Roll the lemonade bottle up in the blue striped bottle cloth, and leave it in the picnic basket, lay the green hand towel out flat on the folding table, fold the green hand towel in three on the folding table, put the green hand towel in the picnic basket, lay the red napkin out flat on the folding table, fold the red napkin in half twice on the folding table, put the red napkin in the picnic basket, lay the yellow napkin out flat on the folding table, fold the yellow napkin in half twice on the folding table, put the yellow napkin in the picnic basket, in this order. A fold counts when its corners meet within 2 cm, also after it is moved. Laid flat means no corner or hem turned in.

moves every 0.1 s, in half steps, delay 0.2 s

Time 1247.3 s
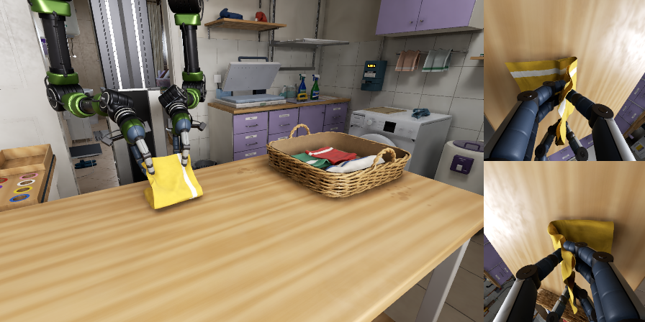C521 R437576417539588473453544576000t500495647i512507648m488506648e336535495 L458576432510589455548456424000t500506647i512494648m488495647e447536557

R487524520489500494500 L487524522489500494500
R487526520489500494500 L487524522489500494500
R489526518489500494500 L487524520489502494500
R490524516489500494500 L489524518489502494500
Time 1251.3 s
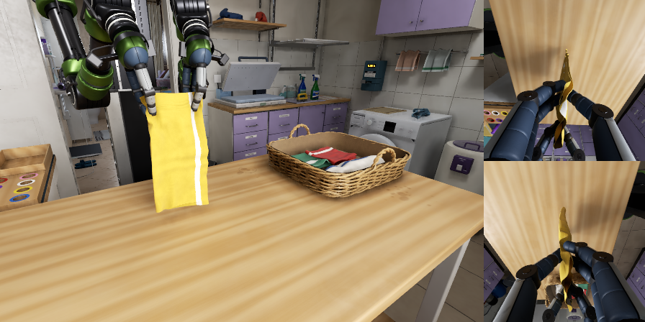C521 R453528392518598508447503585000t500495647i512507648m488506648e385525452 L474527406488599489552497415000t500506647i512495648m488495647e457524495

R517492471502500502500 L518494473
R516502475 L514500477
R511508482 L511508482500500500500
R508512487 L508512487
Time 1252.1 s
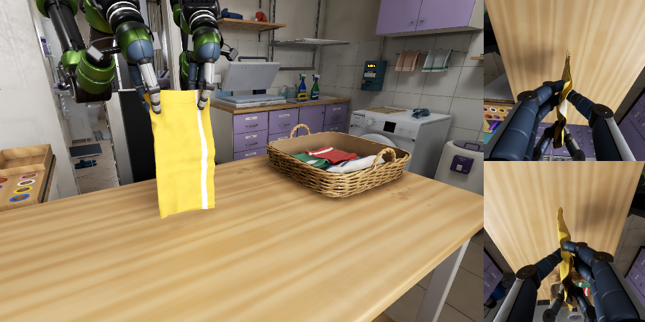C521 R458526384516598510447500585000t500495647i512507648m488506648e390520445 L480526397487599492553500415000t500506647i512495648m488495647e460518487

R495522507496500499500 L497522507498500498500
R494520511 L494520511498500498500
L494514511
R495508509498500498500 L495508509498500498500
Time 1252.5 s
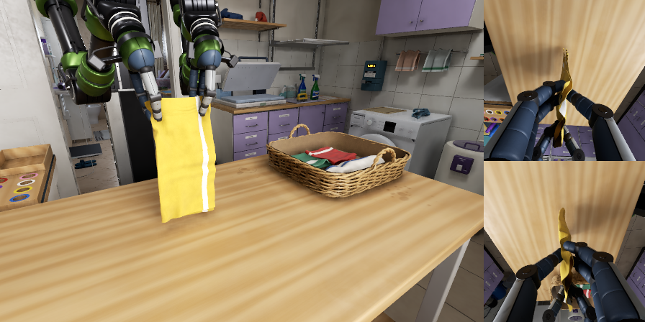C521 R458530384517598509447501585000t500495647i512507648m488506648e388521446 L480530397487599490553499415000t500506647i512495648m488495647e459520489

R497502505
hold
hold
hold
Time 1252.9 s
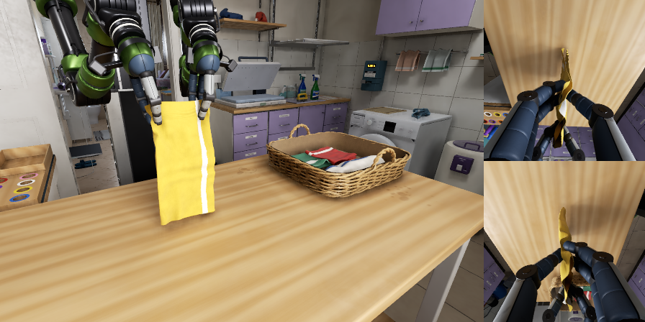C521 R458532385518598508447503585000t500495647i512507648m488506648e387523448 L479532398488599489553497415000t500506647i512495648m488495647e459521491

hold
hold
hold
R495504509 L495504509
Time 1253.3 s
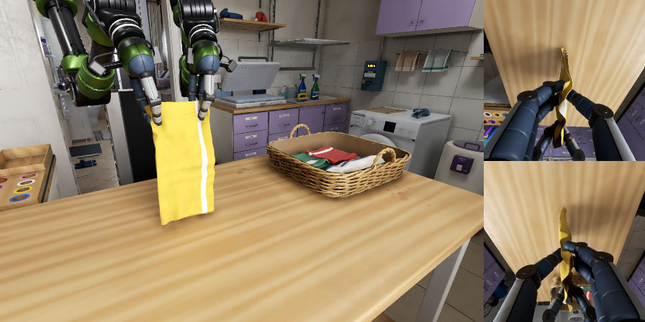C521 R458532385518598507447503585000t500495647i512507648m488506648e387523448 L479532398488599489553497415000t500506647i512495648m488495647e458521491

R490510516498500498500 L492510515498500498500
R487516522 L487516522
R484518527495500497500 L484518527495500497500
R482518527495500497500 L483518529495500497500
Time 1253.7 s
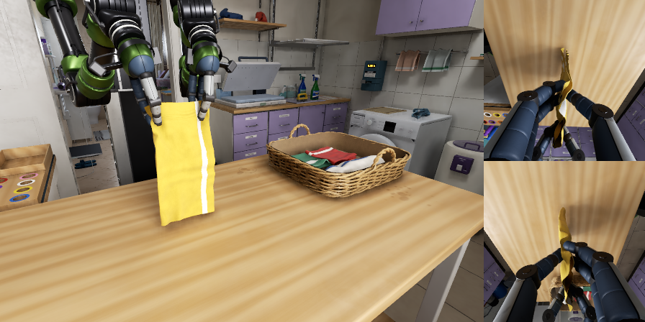C521 R457532385518598507447503585000t500495647i512507648m488506648e386524449 L479532399488599489553497415000t500506647i512495648m488495647e458522492

R481520530495500497500 L481520532495500497500
R481522530495500497500 L481522532495500497500
R481524530495500497500 L481524530495500497500
R481524530493500497500 L481524532493500497500
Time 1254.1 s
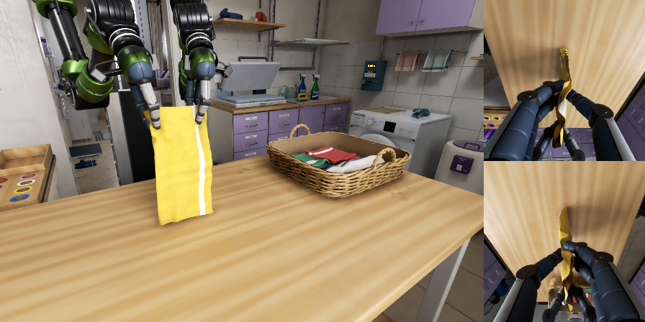C521 R455536389520598505447506585000t500495647i512507648m488506648e382527454 L476536403490599487553494415000t500506647i512495648m488495647e456525498

R481526532 L481524532493500497500
R481526532493500497500 L483526531493500497500
R481528534495500497500 L483528531495500497500
R481528532493500495500 L481528532495500497500
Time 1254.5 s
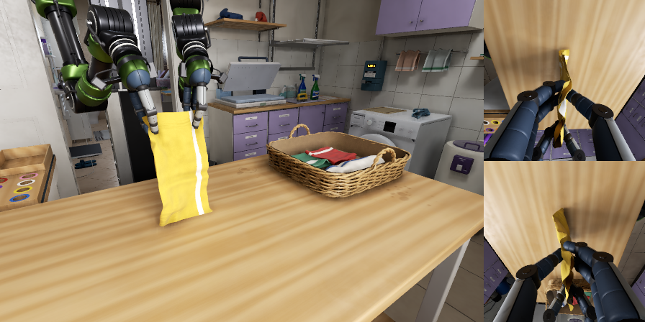C521 R452539393521598502447510584000t500495647i512507648m488506648e377530460 L473540407492598484553490416000t500506647i512495648m488495647e454529505

R481528532 L481528532495500497500
R481530530493500497500 L481530532493500495500
R481530532493500497500 L481530532493500495500
R481530532493500495500 L481530532493500495500
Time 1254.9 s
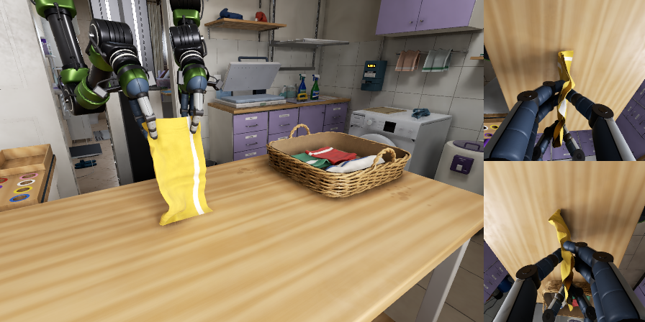C521 R449544398523597499447513584000t500495647i512507648m488506648e371533466 L471544412494598481552487416000t500506647i512495648m488495647e451532513

R481530532493500495500 L481532532493500497500
R479532532493500495500 L481532532493500497500
R479532532493500495500 L481532534493500495500
R479534532493500495500 L481532534491500495500
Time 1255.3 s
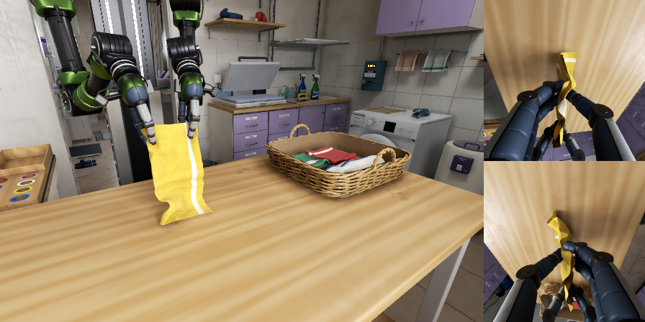C521 R446549403525597496448517584000t500495647i512507648m488506648e365535472 L468549416496597477552483416000t500506647i512495648m488495647e449534521

R479534534491500495500 L481532534491500493500
R479534534491500495500 L479534534491500495500
R479534534491500493500 L479536534491500495500
R479534534491500493500 L479536534491500495500
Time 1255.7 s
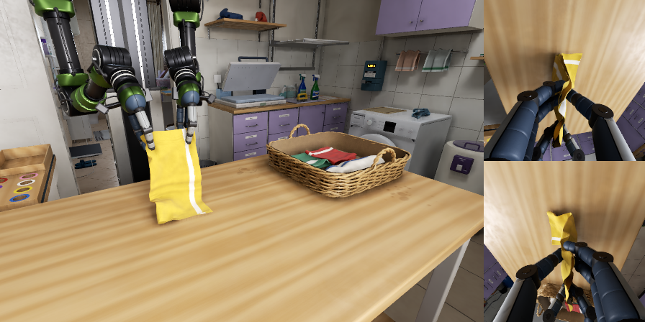C521 R443554407528596492448522583000t500495647i512507648m488506648e358537479 L465554421498596473552478417000t500506647i512495648m488495647e448536530

R479534532491500493500 L479534534491500493500
R479534532491500495500 L479534532491500493500
R481534532491500495500 L481534532491500493500
R481534532491500495500 L481534532491502495500
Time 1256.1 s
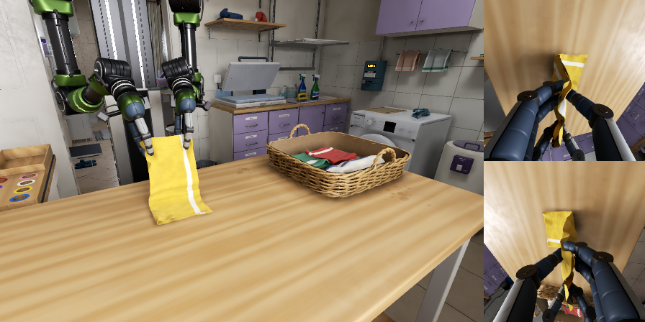C521 R440560412531594487449528582000t500495647i512507648m488506648e350537486 L462560426501595469551472419000t500506647i512495648m488495647e446537540

R481534532491500493500 L481534532491500495500
R481534532491500493500 L481534532491500495500
R481532532491500493500 L481532532491500493500
R481532530491500493500 L483532531491500493500
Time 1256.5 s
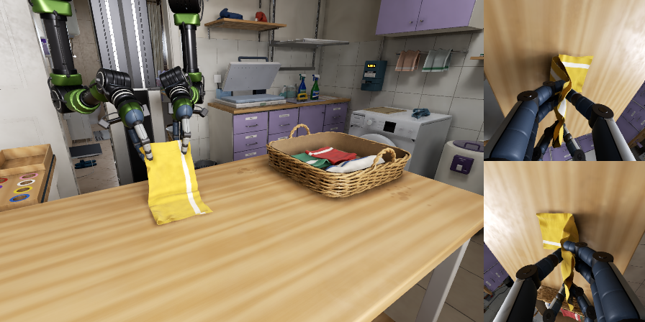C521 R438565417533593482450533580000t500495647i512507648m488506648e342536491 L459565430504593464550467420000t500506647i512495648m488495647e446537549

R483532529491500493500 L483532529491500493500
R483532529491500493500 L483532529489500496500
R483532529491500495500 L482530527489502496500
R483532529491500495500 L483530529489500496500
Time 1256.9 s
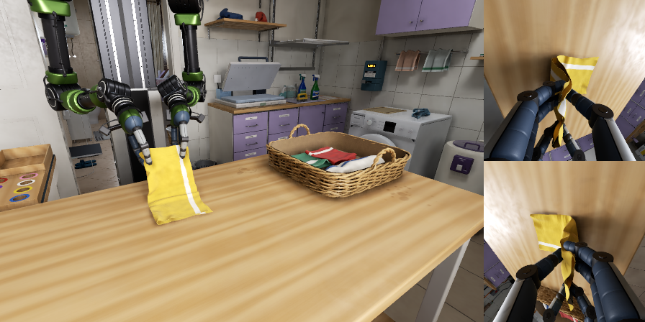C521 R435571421537590478451539578000t500495647i512507648m488506648e335534495 L456571435507591459549461422000t500506647i512495648m488495647e447536557

R482530527489500494500 L482530527491500493500
R482530527489500494500 L482532527491500493500
R482530527489500494500 L484530527491500493500
R484530527491500493500 L484530527491500493500
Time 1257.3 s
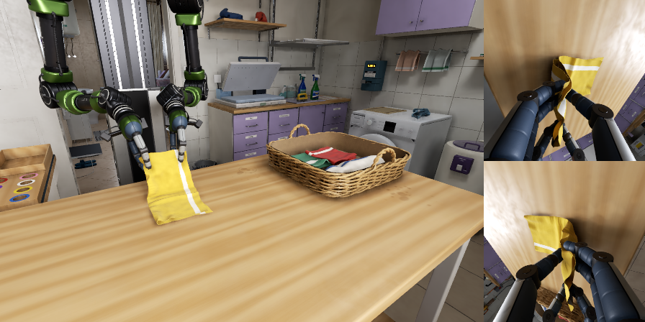C521 R432576425539588473453544576000t500495647i512507648m488506648e328532498 L454576439510588454548456424000t500506647i512495648m488495647e448534564

R486528525491500493500 L486528525491500495500
R489520518 L489520518
L494512511496502499500
R497504505
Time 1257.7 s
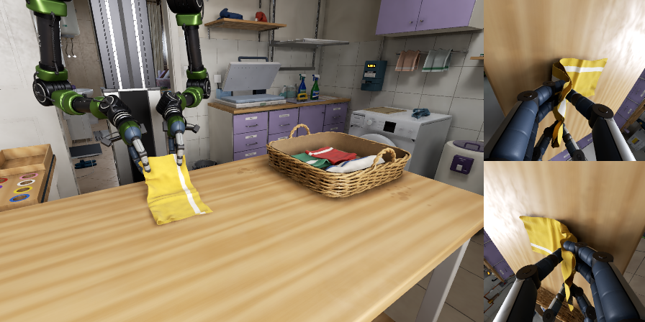C521 R430580429542585468455550574000t500495647i512507648m488506648e322531499 L451580443513586450546450426000t500506647i512495648m488495647e451533568

hold
hold
hold
hold
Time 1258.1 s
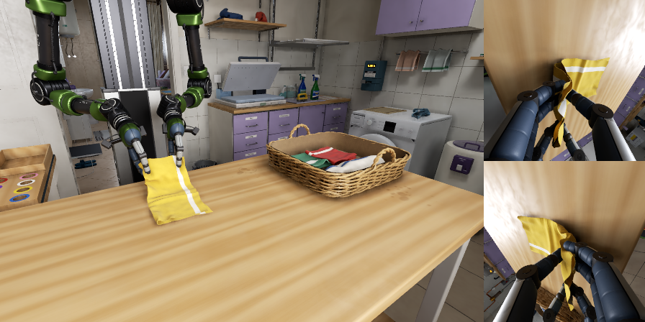C521 R429582431543584467455552573000t500495647i512507648m488506648e321530499 L451582444513585448545449427000t500506647i512495648m488495647e452532570

hold
hold
R500500500
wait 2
R495506505498500498500 L497506507497498496500
R492514512493500497500 L492514513495498495500
R489520518491500495500 L489520518493500495500
R489520520491500495500 L489520520491500495500
R487520520491500495500 L489520518491500495500
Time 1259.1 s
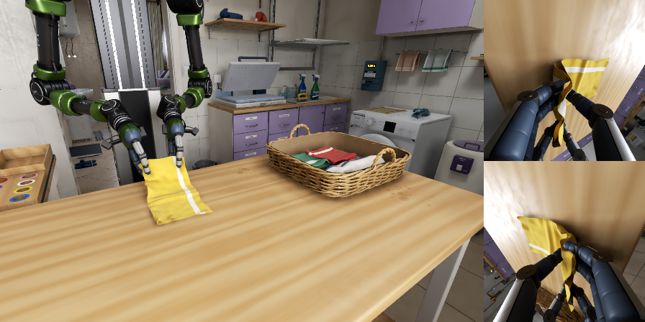C521 R429583431543584466455552573000t500495647i512507648m488506648e320530499 L450583445514584448545447428000t500506647i512495648m488495647e452532570

R487520518491500495500 L489520518491500493500
R488520516491500493500 L489520518491500493500
R490520516491500493500 L491520518491500495500
R490518516 L490518516491500495500
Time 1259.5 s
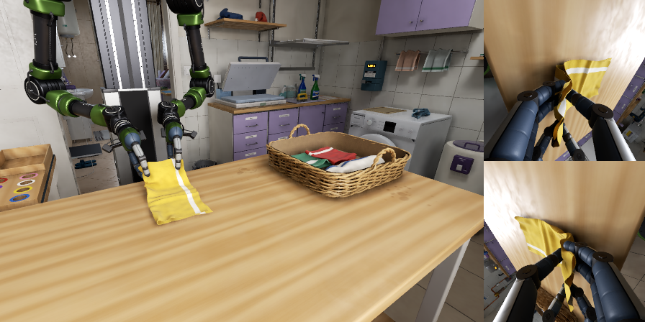C521 R427586434545581462457557570000t500495647i512507648m488506648e317529497 L449586447517581444543443430000t500506647i512495648m488495648e455532572

R490518516493500495500 L490518516491500495500
R490516516493500495500 L490516516491500495500
R490516516491500495500 L490516516493500495500
R492516513491500495500 L492516513493500495500
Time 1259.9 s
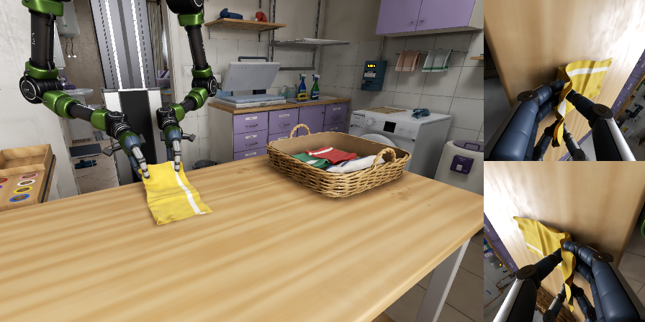C521 R426589436548578459459561567000t500495647i512507648m488506648e314528496 L447589450519578440542438433000t500506647i512494648m488495648e457531572

R492514512493500495500 L494514511493500495500
R494514511493500497500 L493514509
R494512511495498497500 L493512509495500497500
R495512509495500497500 L495512509496500499500
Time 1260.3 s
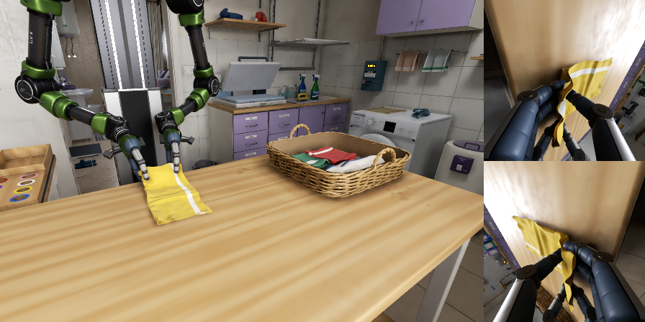C521 R424592438550574455460565565000t500495647i512507648m488506648e313527493 L446591452521575437540435436000t500506647i512494648m488495648e460531572

R495510507 L495510509496500499500
R497506505498500498500
hold
hold
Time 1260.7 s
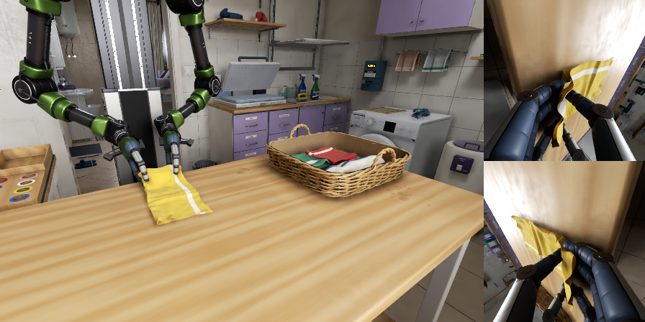C521 R424594440551572454461568563000t500495647i512507648m488506648e312527491 L445593453522573435539432437000t500506647i512494648m488495648e461531571

hold
hold
hold
L500500500
L502502500
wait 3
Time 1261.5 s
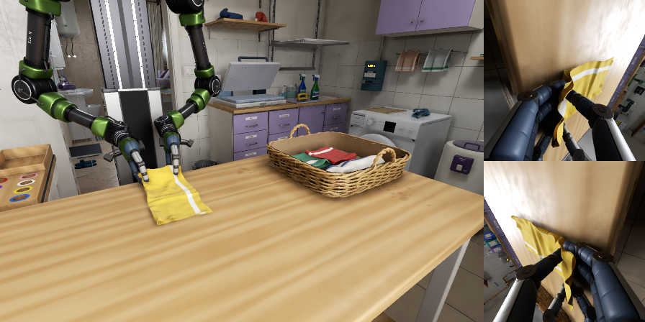C521 R423594440551572453461568562000t500495647i512507648m488506648e312527491 L445594453522572435539432438000t500506647i512494648m488495648e461531571

Rt500518490m500486493 Lt500482491i500516493m500513494
Rt500504496i500498497m500498497 L500498500t500496496i500503497m500501498
R500498500t500480501i500522501m500522501 Lt500520500i500483500m500482500
Rt500460500i500538499m500536500 Lt500540500i500461499m500460500
Rt500461500i500536499m500534500 Lt500539500i500461499m500462500
Rt500472498i500524499m500526498 Lt500527498m500472498
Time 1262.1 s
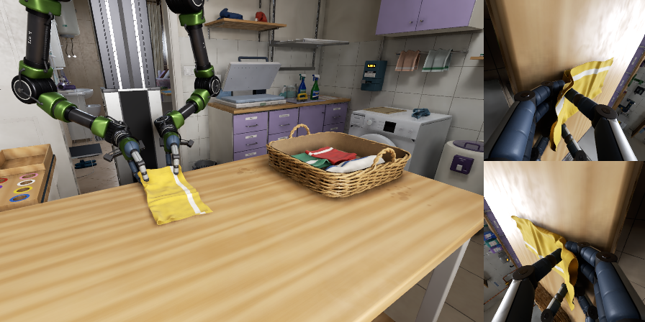C521 R423594440551572453461568562010t500487646i512516648m488514648e312527491 L445594453522572435539432438009t500514646i512488648m488487647e461531571

Ri500526499m500519498 Li500475498m500480498
Rt500495499i500527499m500519499 L501508504t500504499i500474499m500480499
Ri500530499m500520499 Li500472499m500479499
Ri500531498m500521499 Li500471499m500478499
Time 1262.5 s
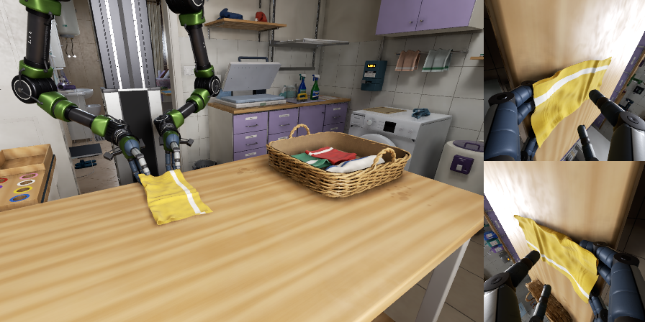C521 R424592439552572453462568562064t500453646i512532645m488536646e312527491 L445593453522572434539432438064t500548645i512468645m488465646e461531571

Ri500533498m500522499 Li500470499m500478499
Ri500534498m500522499 Li500468498m500477499
Ri500536497m500523499 Li500467498m500476499
Ri500537496m500523498 Li500465497m500476499
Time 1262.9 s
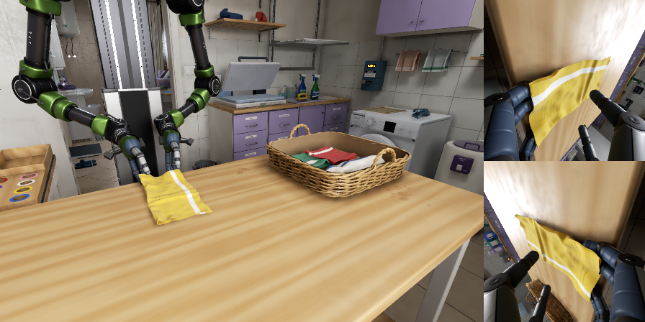C521 R424592439552572453462568562069t500452645i512536645m488540646e312527491 L445592452522572434539432438069t500548645i512464645m488460645e461531571

Ri500539495m500524498 Li500464497m500475499
Ri500540495m500525498 Li500463496m500475498
Ri500541494m500525498 Li500462495m500474498
Ri500542494m500525498 Li500461494m500474497
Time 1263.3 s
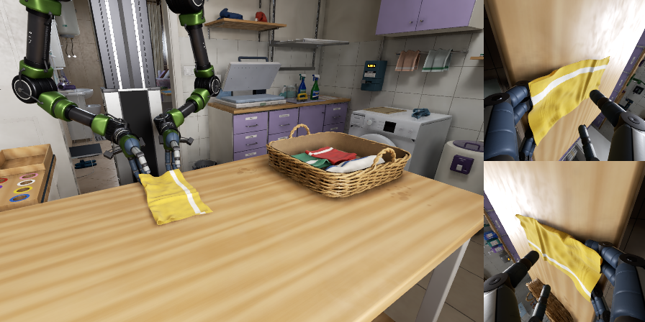C521 R424591439552572453462568562072t500452645i512539645m488543646e312527492 L445591452522572434539432438072t500548645i512461646m488457646e461531571

Ri500543493m500525498 Li500459494m500473497
Ri500543492m500526497 Li500459493m500472497
Ri500543492 Li500458493m500472497
Ri500544491m500526497 Li500458492
Li500458492m500471496
Ri500545490m500527496 Li500457491
Li500457491m500471496
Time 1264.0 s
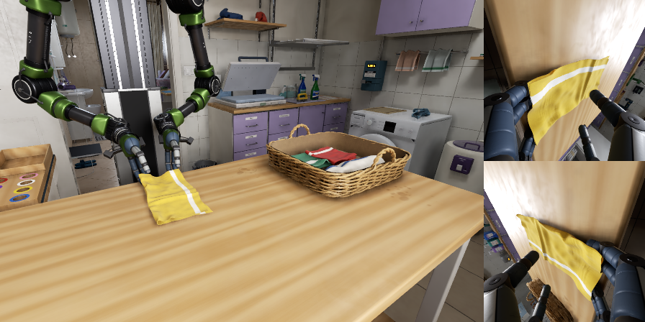C521 R424591439552571453462569562074t500452645i512541646m488545646e312527492 L445591452522572434539431438074t500548645i512459646m488456646e461531571

Ri500545490m500527496 Li500456491m500470496
Ri500545490m500527496
Li500456490m500470495
Ri500545489m500527496 Li500456490m500469495
Ri500546489 Li500455490
Rm500528496 Li500455489
hold
Li500455489m500469494
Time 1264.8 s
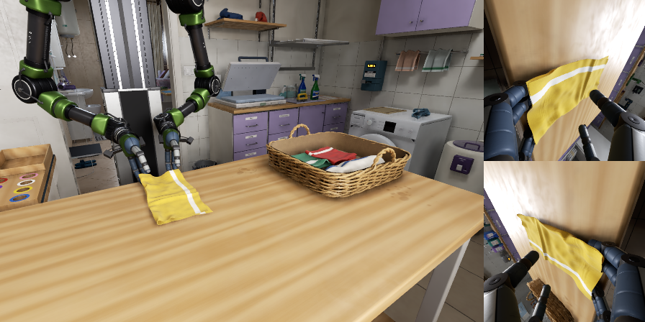C521 R424590439552571453462569562076t500452645i512543646m488547646e312527492 L445591452522572434539431438075t500548645i512457646m488454647e461531572

Ri500546489 Li500455489m500469494
R491524508505500503500 L500524510505500503500
R491524508507500503500 L498522511507500503500m500469494
R489522510507500505500 L498522512507500505500m500469494
R488522512507500505500m500527496 L496522515507500503500i500456489
R486520514507500505500 L497520517507500505500
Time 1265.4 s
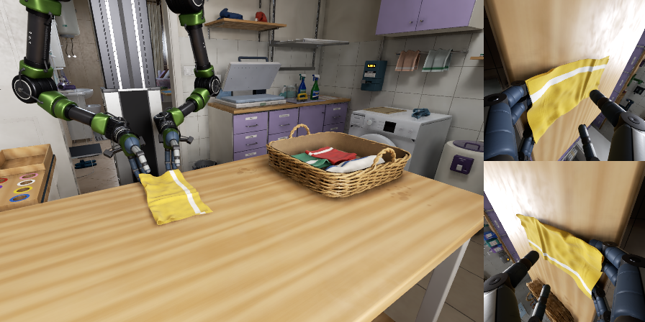C521 R424590439551572454461568563077t500452645i512544646m488548647e312527492 L445590452522573435539433437078t500548645i512454646m488452646e461531572

R486520514507500505500 L495520519507500503500i500459489m500473495
R484520515507500505500i500542489m500524496 L493520519507500503500i500460490m500474495
R485520517507500505500i500540489m500522496 L493520521507500503500i500462490m500477495
R483520519507500505500i500539490m500520496 L493520521507500503500i500464491m500479496
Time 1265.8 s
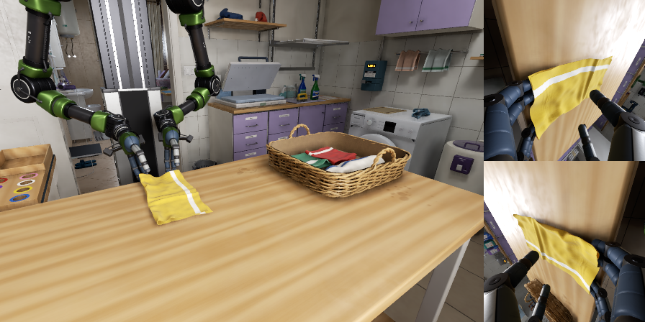C521 R424590440550575456460565565081t500452645i512549645m488551647e311527492 L444590453520575437541435435082t500548645i512450645m488447646e461530573

R483520519507500505500i500536491m500518496 L491520522507500503500i500466492m500480496
R483520519m500516496 L491518522507500503500i500468493m500483497
R485518517505500503500i500533492m500514497 L491518522507500503500i500469493m500485497
R485516517505500503500i500533493m500494501 L491516522505500503500i500469494m500506501
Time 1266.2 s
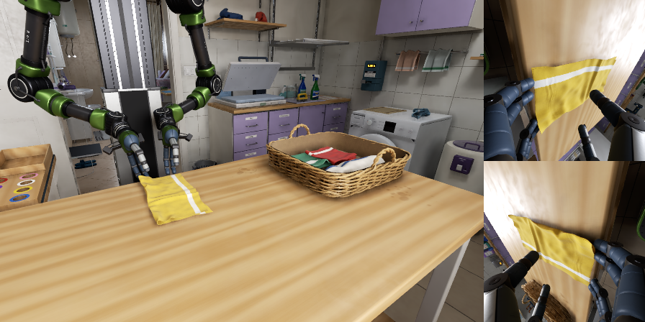C521 R422590443548578459458561567085t500452645i512552645m488556646e309526491 L443590456519578440542438433085t500548645i512448645m488444646e462530573

R485514517507500503500i500533493m500483502 L493514519505500503500i500469494m500519503
R490504516504500501500i500497501m500482502 L490500514503500504500i500508502m500520503
R490498516505500503500i500473506m500488501 L490496516505500503500i500527505
R492498513505500503500i500470506 L490498516505500503500i500529505m500507500
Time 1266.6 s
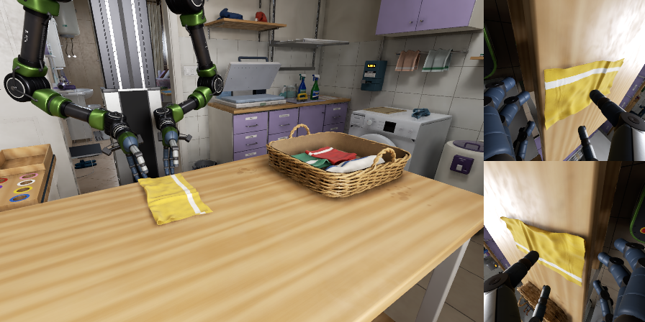C521 R420592445546580461457558569099t500452645i512580640m488556646e307525490 L442592459517580443543441431099t500548645i512421640m488443646e464530574

R492498513507500505500i500480503 L492498513507500505500i500518502m500503500
R494498511509500505500i500490501 L494498511509500507500i500509501
R495498509511500506500m500499500 L495498507509500507500
R497500507511500506500 L495498505509500507500
